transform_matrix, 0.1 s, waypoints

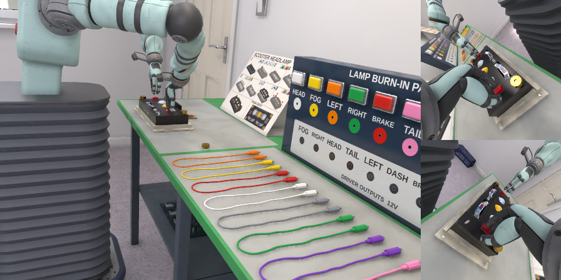R 391 -74 77, 0 2 -100, 6 100 2, 19, tips 12 23 104, 17 54 105, 3 55 105. L 394 172 90, 0 0 -100, 1 100 0, 20, tips 13 -23 104, 18 -56 106, 3 -56 105. Base. Camera 15 -1279 381, 39 87 -31, 92 -39 7
right matrix: -0.998 0.059 0.000 0.391 0.059 0.998 0.017 -0.074 0.001 0.017 -1.000 0.077; gripper: 0.019; thumb: 0.012 0.023 0.104; index: 0.017 0.054 0.105; middle: 0.003 0.055 0.105
left matrix: -1.000 0.009 0.003 0.394 0.009 1.000 0.003 0.172 -0.003 0.003 -1.000 0.090; gripper: 0.020; thumb: 0.013 -0.023 0.104; index: 0.018 -0.056 0.106; middle: 0.003 -0.056 0.105
base: 0.000 0.000 0.000

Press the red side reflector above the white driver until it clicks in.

right matrix: -0.999 0.055 -0.002 0.396 0.055 0.999 0.002 -0.087 0.002 0.001 -1.000 0.097; gripper: 0.048; thumb: 0.012 0.014 0.104; index: 0.018 0.073 0.105; middle: 0.003 0.072 0.106
left matrix: -0.984 -0.180 0.000 0.409 -0.180 0.984 0.003 0.182 0.000 0.003 -1.000 0.095; gripper: 0.037; thumb: 0.013 -0.014 0.104; index: 0.018 -0.065 0.105; middle: 0.003 -0.064 0.105
base: 0.000 0.001 0.000
